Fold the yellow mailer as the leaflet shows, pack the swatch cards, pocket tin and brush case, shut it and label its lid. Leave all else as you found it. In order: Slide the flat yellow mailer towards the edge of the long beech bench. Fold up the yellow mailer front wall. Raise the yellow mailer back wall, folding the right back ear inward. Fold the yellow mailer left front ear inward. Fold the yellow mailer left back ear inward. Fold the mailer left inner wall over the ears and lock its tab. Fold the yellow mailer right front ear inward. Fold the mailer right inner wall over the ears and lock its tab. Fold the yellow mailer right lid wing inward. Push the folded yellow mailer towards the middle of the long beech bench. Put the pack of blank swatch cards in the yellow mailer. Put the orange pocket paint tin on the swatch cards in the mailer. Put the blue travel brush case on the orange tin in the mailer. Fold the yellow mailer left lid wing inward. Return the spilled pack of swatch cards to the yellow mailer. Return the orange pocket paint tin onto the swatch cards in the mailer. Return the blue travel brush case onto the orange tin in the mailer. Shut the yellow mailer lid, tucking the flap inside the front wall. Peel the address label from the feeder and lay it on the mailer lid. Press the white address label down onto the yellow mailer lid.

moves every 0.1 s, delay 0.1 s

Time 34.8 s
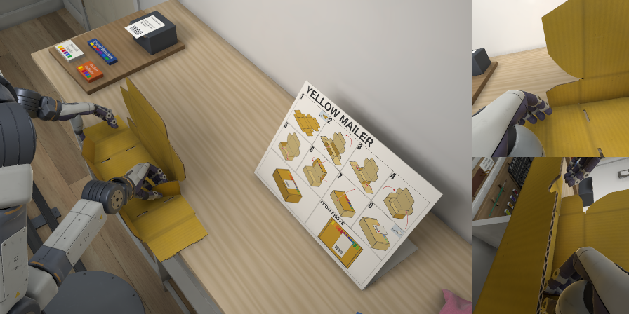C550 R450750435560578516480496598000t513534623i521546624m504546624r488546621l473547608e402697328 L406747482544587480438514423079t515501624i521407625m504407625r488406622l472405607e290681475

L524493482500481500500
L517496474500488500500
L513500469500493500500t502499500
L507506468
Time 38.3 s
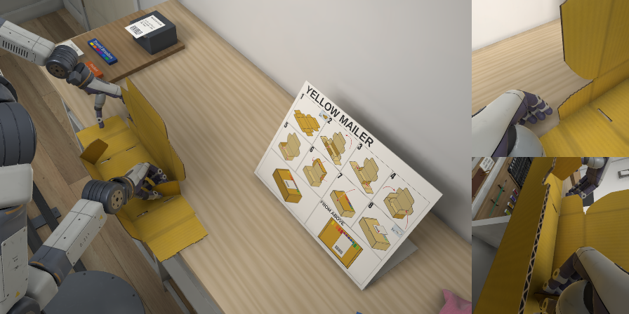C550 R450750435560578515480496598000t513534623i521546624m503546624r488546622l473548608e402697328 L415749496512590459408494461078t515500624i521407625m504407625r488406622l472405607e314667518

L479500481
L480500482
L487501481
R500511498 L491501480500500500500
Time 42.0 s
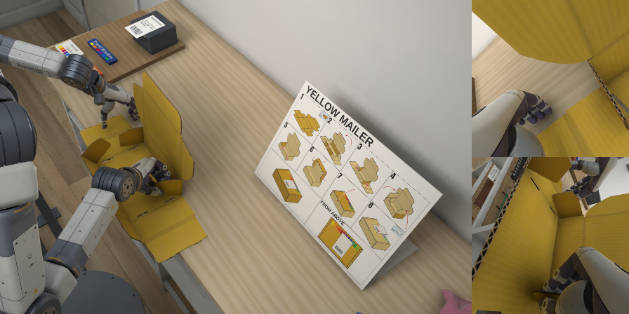C550 R451748435551585510479501598000t514534623i521546624m504545625r488545621l473548608e410699330 L414751499487599491417484446079t515500624i521406625m504405624r488406622l472405607e321681508

R501502500500498500500 L486504493499497501500m500502501
R500503500499497500500 L489504494499497502500m500504501
R500503501499497501500 L491504495499497502500m500505501e497499500
R500503501500497501500 L492504495499497502500
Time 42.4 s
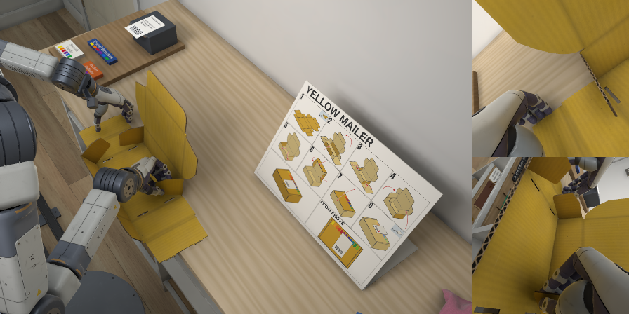C550 R451748436551585512476501597000t514535623i521546624m504546625r488546621l473547608e412699329 L410751496487599491419484443080t515500624i521406625m504404625r488406622l472405607e317681507

R500503500500497501500 L491504495498497502500m500505501
R499504500 L491504495498497502500m499505501
R499504500499498501500 L490504495i501502501
R499504500499497501500 L491504495499498501500m499505502
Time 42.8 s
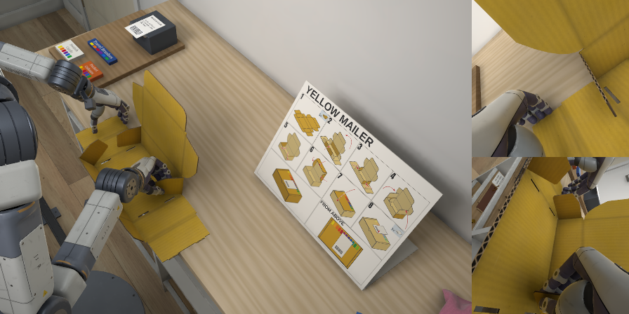C550 R451748436551585514473501596000t514534623i521546624m504546625r488546621l473548608e415699328 L407751495487599490422484440079t515500624i521406625m504405625r488406622l472405607e315680506

R499503500499497500500 L491504495499497501500m500505501
R499504500499498500500 L493500496
R499505500 L497491499
R500506500499499501500 L501484502
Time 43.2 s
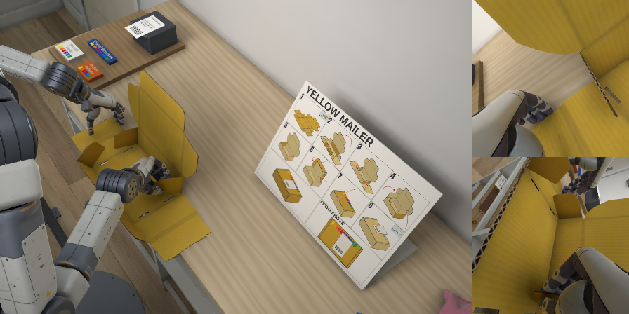C550 R451748436551585515470501595000t514535623i521546624m504546625r488546621l473548608e417698327 L405751493488599490423484438077t515500624i521407626m504408626r488406622l472405607e313680505

R500506500 L503487502499499501500i499500500m500499500
Li499499499m500497499
Lm500496499
Rt503538480m501488492r500499499
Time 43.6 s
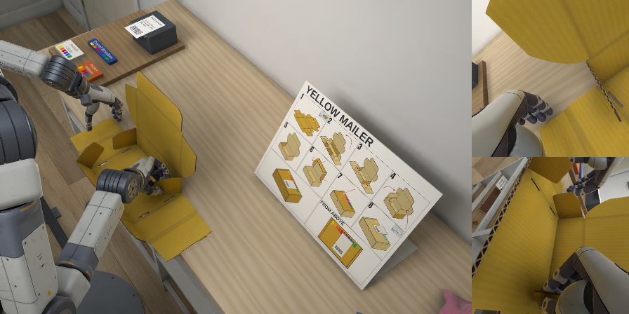C550 R451748436550585516469501595000t514534623i521546624m504545625r489545621l473548608e418698327 L405746494487598489424483437077t515500624i521408626m504409626r488406622l472405607e314679507

L500500501
L491490498497498496500
L479479494493496490500
L470484493488493484500
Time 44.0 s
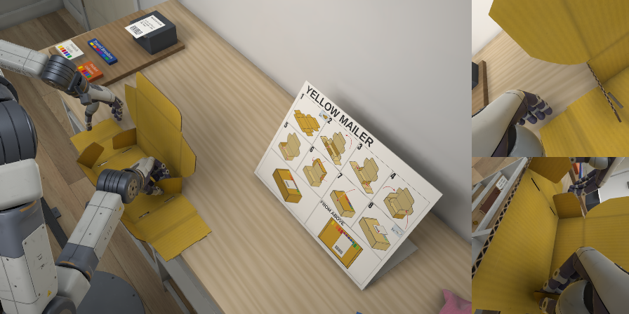C550 R451748436550585516469501595000t514534623i521546624m505545625r488546621l473548608e417698327 L404745493489599487425483437078t515500624i521407625m504406625r488406622l472405607e312678507

L468497494485491480500
L469507496484491479500
L471509496485491480500e466468489
L472509495485492480500
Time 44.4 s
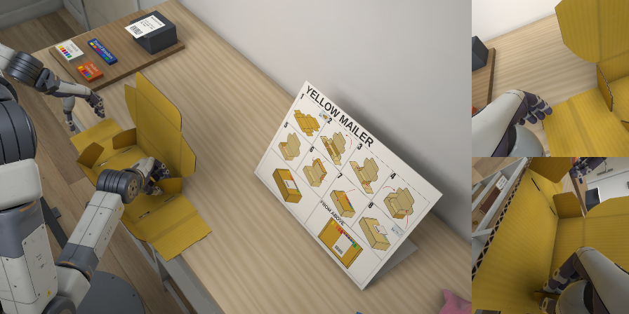C550 R451748436550585516469501595000t514534623i521546624m505545625r488546621l473548608e418698327 L393742490516594470429490431078t515500624i521407625m504406625r488406622l472405607e294660508

L472509494484492480500
L469511494484491480500
L467512495484491480500
L468519496485491481500
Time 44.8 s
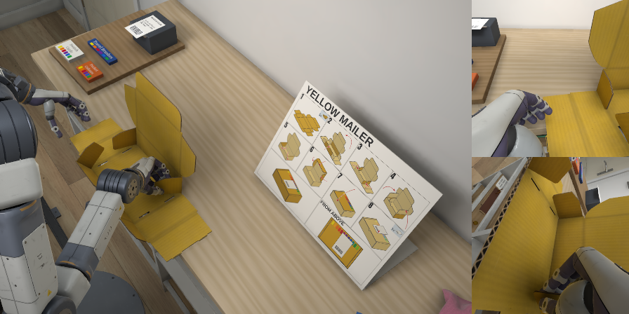C550 R451748436550585516469501595000t514534623i521546624m505545625r488546621l473548608e417698327 L382745488545577455435494424078t515500624i521407625m504406625r488406622l472405607e279658490

L477535498489493485500
L491545496493495490500
L509537490
L518521484499500499500
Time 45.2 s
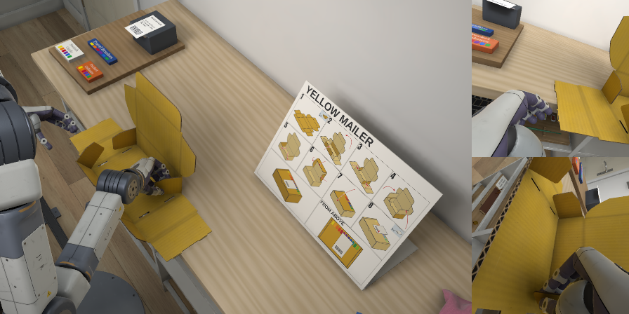C550 R451748436550585516469501595000t514534623i521546624m505545625r488546621l473547608e418698327 L373757486565557450442495419078t515500624i521407625m504406625r488406622l472405607e279670465

Rm501488492r500499500 L515501488
L507485493501500500500
L503472495503500498500
L506465492506501496500
